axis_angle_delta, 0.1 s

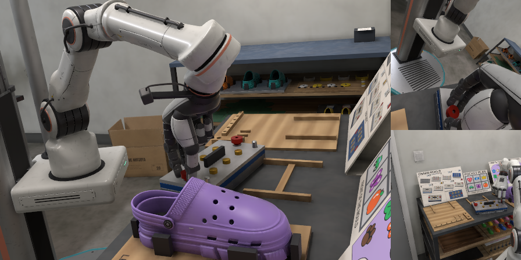R 426 -388 869, 0 0 -100, -37 93 0, 21, tips 22 45 176, 35 88 179, 8 88 178, -14 61 79, -31 59 72. Base. Camera 481 -1199 1224, -3 95 -31, 99 0 -11

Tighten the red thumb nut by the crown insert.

position: 0.1 0.0 -0.1; rotation: -0.01 0.02 1.00 21.0; gripper: 2.7; thumb: -0.1 -0.4 0.0; index: -0.1 0.3 0.0; middle: 0.0 0.4 0.0; ring: 0.0 0.0 0.0; little: 0.1 -0.1 0.1
base: 0.0 0.0 0.0
